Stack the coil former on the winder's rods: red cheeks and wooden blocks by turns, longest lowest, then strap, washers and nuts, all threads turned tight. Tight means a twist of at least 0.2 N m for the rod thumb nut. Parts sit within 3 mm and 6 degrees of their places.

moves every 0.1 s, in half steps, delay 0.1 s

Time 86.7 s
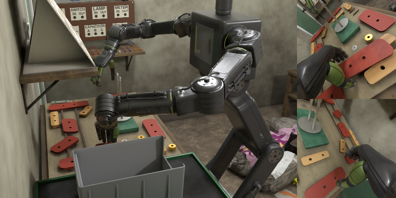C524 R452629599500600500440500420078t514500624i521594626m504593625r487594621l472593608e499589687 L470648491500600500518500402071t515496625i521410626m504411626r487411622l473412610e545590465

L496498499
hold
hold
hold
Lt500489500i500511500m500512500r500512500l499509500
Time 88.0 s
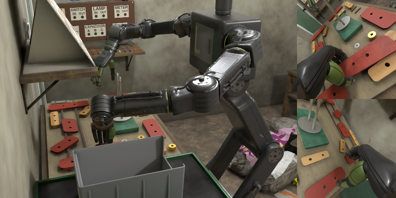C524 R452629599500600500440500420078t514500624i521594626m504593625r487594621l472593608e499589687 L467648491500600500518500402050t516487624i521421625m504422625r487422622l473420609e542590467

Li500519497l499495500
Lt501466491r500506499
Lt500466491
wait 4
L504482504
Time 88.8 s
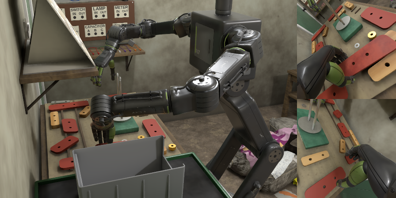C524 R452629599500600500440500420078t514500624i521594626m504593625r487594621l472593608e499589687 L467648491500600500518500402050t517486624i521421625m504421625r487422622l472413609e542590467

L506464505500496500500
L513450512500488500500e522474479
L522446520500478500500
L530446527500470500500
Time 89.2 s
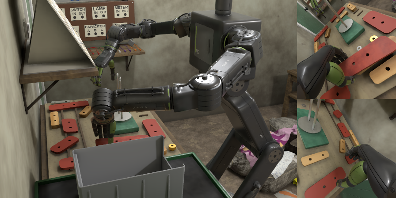C524 R452629599500600500440500420078t514500624i521594626m504593625r487594621l472593608e499588687 L469641493500600500524500403050t517486624i521421626m504422625r487422621l472413609e547586463

L531448531501466499500
L530448535501464499500
L527448535501462499500
L524444536501460499500
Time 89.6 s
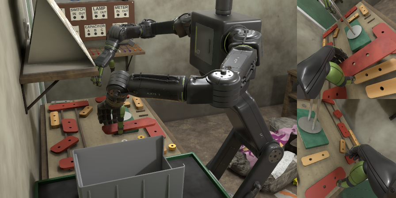C524 R452629599500600500440500420078t514500624i521594626m504593625r487594621l472593608e499589687 L475630499500600500548500412050t517486624i521421626m504422625r487422621l472413609e558581456

L520440534503460497500e522462488
L515438535503462497500e512460492
L512438535501462499500e507468498
L510438533501462499500
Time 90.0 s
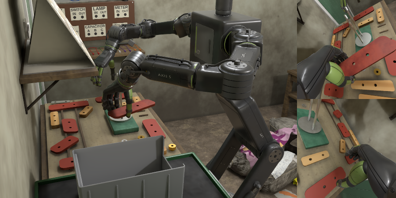C524 R452629599500600500440500420078t514500624i521594626m504593625r487594621l472593608e498589687 L479619506501600501568500427050t517486624i521421626m504422625r487422621l472413609e561575454

L507438534501462499500
L503442535503460497500
L498444536501460499500
L496450534501462499500
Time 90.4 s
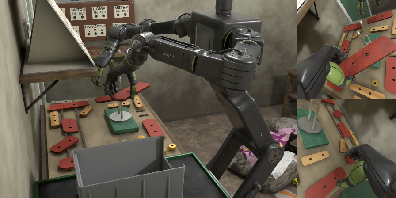C524 R452629599500600500440500420078t514500624i521594626m504593625r487594621l472593608e498589687 L480605514502600503588500453050t517486624i521421626m504422625r487422621l472413609e560567455

L493456534501462499500
L488462535501462499500
L485468535501462499500
L482478535503460500500e456466531
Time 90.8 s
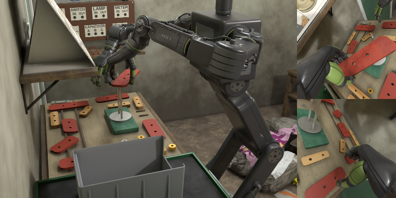C524 R452629599500600500440500420078t514500624i521594626m504593625r487594621l472593608e498589687 L477597521501600504598499479050t517486624i521421626m504422625r487422621l472413609e552561460

L478484534501460501500
L476488532500462500500
L475494531501464499500
L477502528501468501500
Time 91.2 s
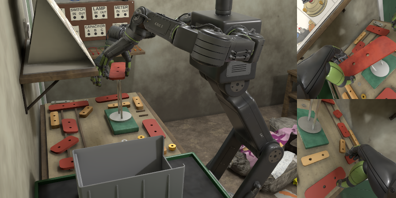C524 R452629599500600500440500420078t514500624i521594626m504593625r487594621l472593608e498589687 L472594529501600505600499508050t517486624i521421626m504422625r487422621l472413609e541555468

L481508524501472501500
L488516516501480501500
L493520507501490501500
L499514501500496500500
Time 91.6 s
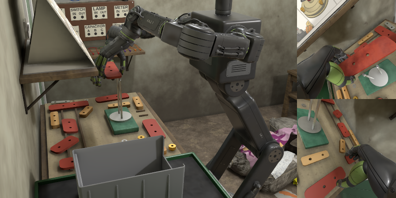C524 R452629600500600500440500420078t514500624i521594626m504593625r487594621l472593608e499589687 L468597533499600505597499526050t517486624i521421626m504422625r487422621l472413609e536555473

hold
hold
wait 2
L504496498501500501500
L510496501
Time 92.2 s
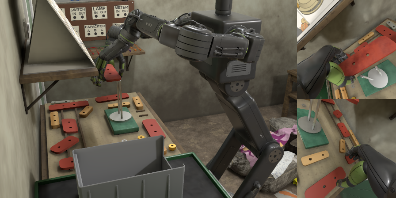C524 R452629600500600500440500420078t514500624i521594626m504593625r487594621l472593608e499589687 L467598533499600505596499527050t517486624i521421626m504422625r487422621l472413609e535555473

L519498503
L527500506
L533500508
L532502507
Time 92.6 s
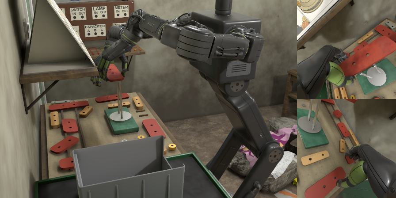C524 R452629600500600500440500420078t514500624i521594626m504593625r487594621l472593608e499589687 L471599535499600506596500527050t517486624i521421626m504422625r487422621l472413609e536555472

L526504507
L519506503
L511504502
L506504500
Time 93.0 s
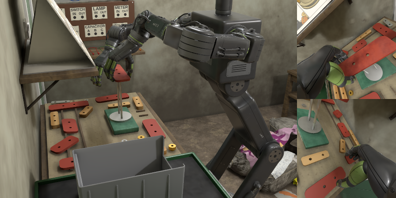C524 R452629600500600500440500420078t514500624i521594626m504593625r487594621l472593608e499589687 L476600536499600506596500527050t517486624i521421626m504422625r487422621l472413609e537556471

L504506501
L503508500
L504512498e501500499
L504516498
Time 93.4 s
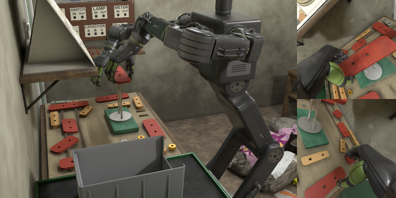C524 R452629600500600500440500420078t514500624i521594626m504593625r487594621l472593608e498589687 L476602536499600506596500527050t517486624i521421626m504422625r487422621l472413609e537556471

L504518498
L503514500
hold
hold
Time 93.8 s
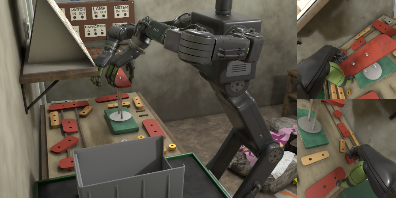C524 R452629600500600500440500420078t514500624i521594626m504593625r487594621l472593608e498589687 L476605536498600506596500527050t517486624i521421626m504422625r487422621l472413609e537557471

L501502499
L500502497
L501502496
hold
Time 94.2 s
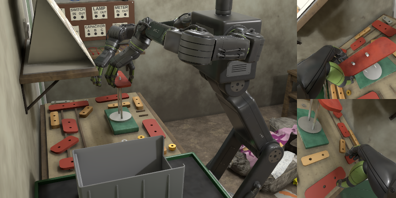C524 R452629600500600500440500420078t514500624i521594626m504593625r487594621l472593608e498589687 L476606536499600506596500527050t517486624i521421626m504422625r487422621l472413609e537558471

L507496498
L508496500
L507496501
L504498504
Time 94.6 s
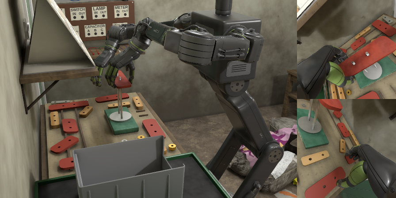C524 R452629600500600500440500420078t514500624i521594626m504593625r487594621l472593608e499589687 L476606536499600506596500527050t517486624i521421626m504421625r487422621l472413609e537558471

hold
L502496504
L501496501
L500496500
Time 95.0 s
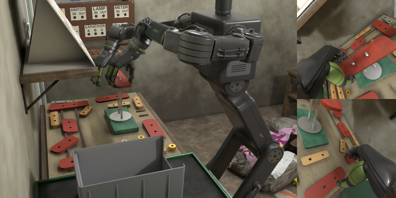C524 R452629599500600500440500420078t514500624i521594626m504593625r487594621l472593608e499589687 L476606536499600505596500527050t516486624i521421626m504421625r487422621l472413609e536558471

L499498499
L500498497
L503498497
L504498498
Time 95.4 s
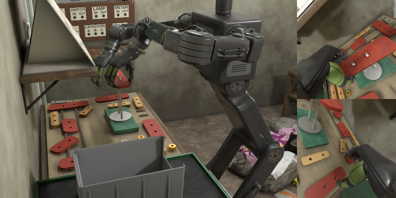C524 R452629600500600500440500420078t514500624i521594626m504593625r487594621l472593608e499589687 L476606536499600506596500527050t516486624i521421626m504421625r487422621l472413609e536558471

L506498500
hold
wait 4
L503496497
hold
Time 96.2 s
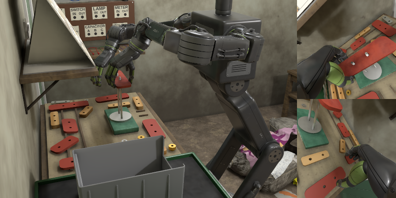C524 R452629600500600500440500420078t514500624i521594626m504593625r487594621l472593608e499589687 L476606536499600506596500527050t516486624i521421626m504421625r487422621l472413609e537558471

L503498497
hold
hold
L503498500500500503500
L503500503
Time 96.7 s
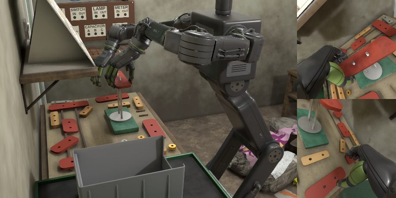C524 R452629600500600500440500420078t514500624i521594626m504593625r487594621l472593608e499589687 L476606536498600506596500527050t516486624i521421626m504421625r487422621l472413609e537558471

L504510501
L503524500
L504542498
L504556498
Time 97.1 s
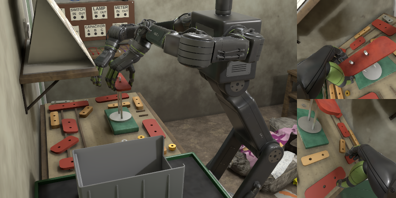C524 R452629600500600500440500420078t514500624i521594626m504593625r487594621l472593608e499589687 L476612536498600505596501527050t516486624i521421626m504421625r487422621l472413609e536561471

L503574500e493536502
L503588500
L504590498
L504584498
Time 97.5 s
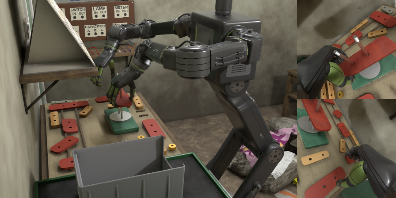C524 R452629600500600500440500420078t514500624i521594626m504593625r487594621l472593608e498589687 L476627536498600506596501527050t517486624i521421626m504421625r487422621l472413609e535568471

L504570498
L506556500e497528503
L504538501
L503524500
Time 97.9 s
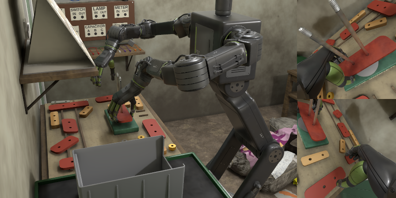C524 R452629599500600500440500420078t514500624i521594626m504593625r487594621l472593608e498589687 L476642536498600506596501527050t517486624i521421626m504421625r487422621l472413609e534577471

L503512500
L504506498
hold
hold
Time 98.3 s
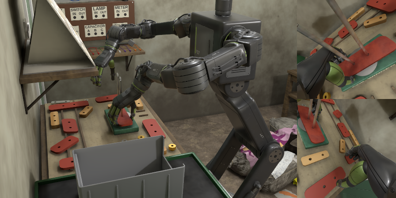C524 R452629600500600500440500420078t514500624i521594626m504593625r487594621l472593608e498589687 L476645536498600506596501527050t517486624i521421626m504421625r487422621l472413609e534579472

L503498500
hold
Lt500474495i500515498m500508498r500504499
Lt500491499i500505499m500503499r500502500
Lt500501500i500499500m500499500r500499500l500499500
Lt500503500i500497500m500497500r500497500l500497500
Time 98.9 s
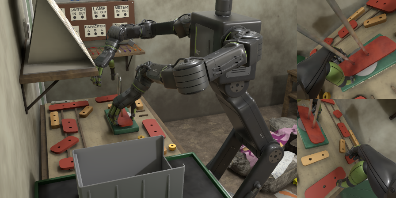C524 R452629600500600500440500420078t514500624i521594626m504593625r487594621l472593608e498589687 L476645536498600506596501527051t517487624i521420626m504421625r487422621l472413609e534579472

Lt500504500i500495500m500495500r500495500l500495499
Lt499508500i500491500m500490500r500491500l500494498
Lt498506500i500494500m500495500r500493500l500499500
Lt498502500i500498500l501503501
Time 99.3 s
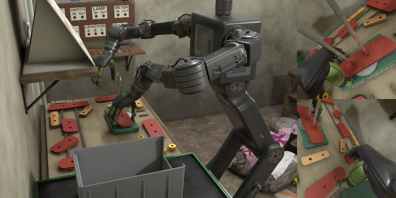C524 R452629600500600500440500420078t514500624i521594626m504593625r487594621l472593608e498589687 L476645536498600506596501527065t517493625i521413626m504413625r487415621l472408608e534579472

hold
hold
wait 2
L503494497
L505480488500504500500
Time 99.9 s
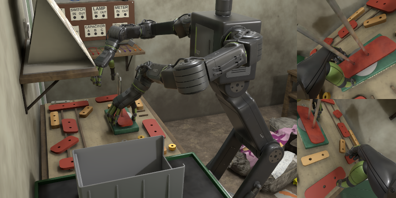C524 R452629600500600500440500420078t514500624i521594626m504593625r487594621l472593608e498589687 L476645536498600506596501527066t515494624i521413626m504413625r487412621l473411609e534579472

L506464478500506500500
L507462471500512500500
L505468467500520500500
L505478464500528500500
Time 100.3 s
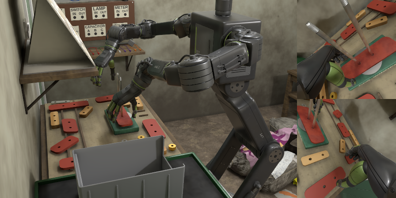C524 R452629600500600500440500420078t514500624i521594626m504593625r487594621l472593608e498589687 L477639532498600506598501522066t515494624i521413626m504413625r487412621l473411609e538576468

L504486460497532500500e542480468
Re500496500 L504490460497536500500e544480472
Re499498499 L502492462500538500500e543484474
Re499502499 L502498462500538500500e539488478
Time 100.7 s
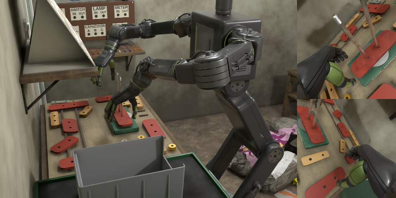C524 R452629599500600500440500420078t514500624i521594626m504593625r487594621l472593608e498588687 L477636523500600504600501495066t515494624i521413626m504413625r487412621l473411609e550571460

L501498463500538500500
L501498463499538501500
L501500463499538501500
L501500463499538501500
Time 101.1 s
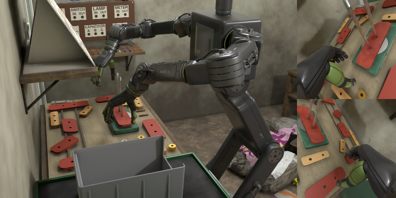C524 R452629599500600500440500420078t514500624i521594626m504593625r487594621l472593608e498589687 L477636516501600504596501470066t515494624i521413626m504413625r487412621l473411609e555569457

L501500466499538501500
L502502464499538501500
L502502464499538501500
L501502466497538500500
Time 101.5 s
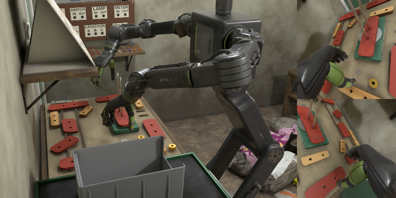C524 R452629599500600500440500420078t514500624i521594626m504593625r487594621l472593608e498589687 L477637507501600503582501442066t515494624i521413626m504413625r487412621l473411609e560570455

L503504467497540500500
L503506467499540501500
L503506467499538501500
L503508467499538501500
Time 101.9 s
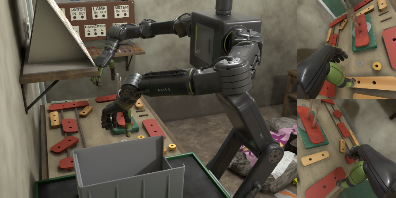C524 R452629599500600500440500420078t514500624i521594626m504593625r487594621l472593608e498589687 L477638500501600501562500422066t515494624i521413626m504413625r487412621l473411609e559575455

L501510466499536501500
L501512472499532501500
L502514480499526501500e481506509
L502518486499518501500
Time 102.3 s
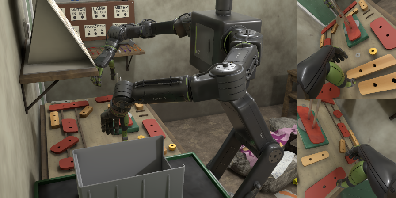C524 R452629599500600500440500420078t514500624i521594626m504593625r487594621l472593608e498589687 L477640493500600501541501409066t515494624i521413626m504413625r487412621l473411609e556578457

L502518491500510500500
L504514496500506500500
hold
hold
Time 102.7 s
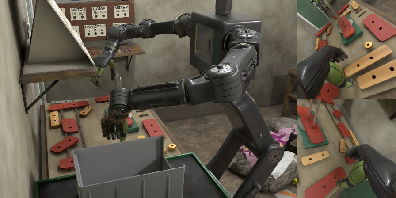C524 R452629599500600500440500420078t514500624i521594626m504593625r487594621l472593608e498589687 L477644492500600500534501406066t515494625i521413626m504413625r487412621l473411609e554580458

hold
hold
hold
L500498503
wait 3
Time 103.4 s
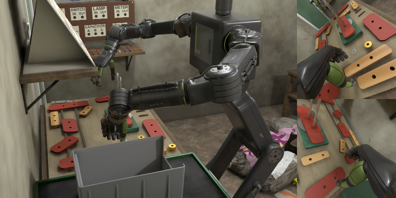C524 R452629599500600500440500420078t514500624i521594626m504593625r487594621l472593608e498589687 L476644492500600500534500406066t515494625i521413626m504413625r487412621l473411609e554580458

Lt500488500i500510500m500512500r501512500l500510500
L500498500i500511500
L499498501i500510500m500505500r500505500l500508499
Lt500497500m500503500r500503500
L500498503t500498500i500503500
